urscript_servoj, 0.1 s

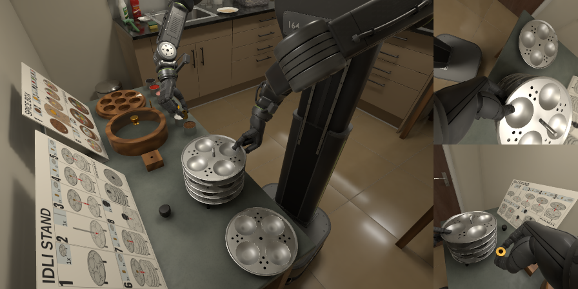R joints 16 81 -53 111 121 -22 -20, 383 -263 184, -19 54 -82, 94 34 0, 8, tips 14 22 104, 15 47 106, 5 38 53, -8 36 47, -18 35 43. L joints 79 -16 -140 109 34 -81 -62, 336 -66 128, 87 -36 -34, 18 -40 90, 0, tips 16 -35 104, 17 -46 103, 6 -43 103, -9 -32 49, -18 -35 43. Torso joints 921. Base. Camera 746 297 632, -50 -55 -67, -72 69 -2
servoj([0.2775, 1.4177, -0.9239, 1.9405, 2.1152, -0.3891, -0.3536]) # right
rq_move(231) # right
set_thumb([0.014, 0.022, 0.104]) # right
set_index([0.015, 0.047, 0.106]) # right
set_middle([0.005, 0.038, 0.053]) # right
set_ring([-0.008, 0.036, 0.047]) # right
set_little([-0.018, 0.035, 0.043]) # right
servoj([1.3739, -0.2763, -2.4371, 1.9093, 0.5976, -1.4155, -1.0859]) # left
rq_move(255) # left
set_thumb([0.016, -0.035, 0.104]) # left
set_index([0.017, -0.046, 0.103]) # left
set_middle([0.006, -0.043, 0.103]) # left
set_ring([-0.009, -0.032, 0.049]) # left
set_little([-0.018, -0.035, 0.043]) # left
set_torso([0.921])
set_base([0.000, 0.000, 0.0000])

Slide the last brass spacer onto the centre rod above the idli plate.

servoj([0.2789, 1.4189, -0.9241, 1.9422, 2.1133, -0.3893, -0.3503]) # right
rq_move(255) # right
set_thumb([0.016, 0.034, 0.101]) # right
set_index([0.015, 0.035, 0.102]) # right
set_ring([-0.008, 0.035, 0.048]) # right
servoj([1.3837, -0.2966, -2.4434, 1.9024, 0.6264, -1.4198, -1.0898]) # left
set_thumb([0.014, -0.060, 0.091]) # left
set_index([0.018, -0.038, 0.100]) # left
set_middle([0.003, -0.031, 0.095]) # left
set_ring([-0.009, -0.033, 0.049]) # left
